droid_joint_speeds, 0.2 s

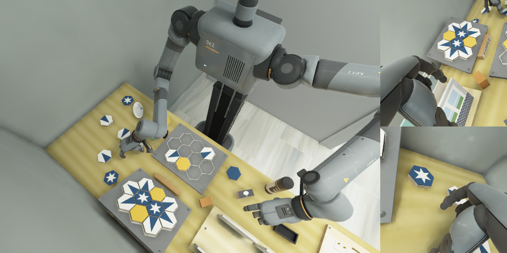R joints 15 20 -36 94 -12 -86 79, 565 -183 968, 0 -1 -100, 78 -63 1, 52, tips 17 0 124, 28 93 125, 6 44 75, -13 40 67. L joints 50 117 -67 120 135 -34 -44, 466 400 1168, 3 -5 -100, -77 64 -5, 53, tips 17 0 124, 28 -94 125, 6 -44 75, -13 -40 67. Torso joints 849. Base. Camera 649 210 1845, -39 -26 -89, -60 80 3

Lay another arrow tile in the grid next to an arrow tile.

[0.23, 0.19, 0.27, -0.39, 0.30, 0.31, -0.21, 0.46, 0.000, 0.000, 0.000, 0.000, 0.000, 0.000, 0.000, 0.000, 0.000, 0.000, 0.000, 0.000, 0.00, 0.00, 0.00, 0.00, 0.00, 0.00, -0.01, 0.46, 0.000, 0.000, 0.000, 0.000, 0.000, 0.000, 0.000, 0.000, 0.000, 0.000, 0.000, 0.000, 0.001, 0.000, 0.000, 0.00]
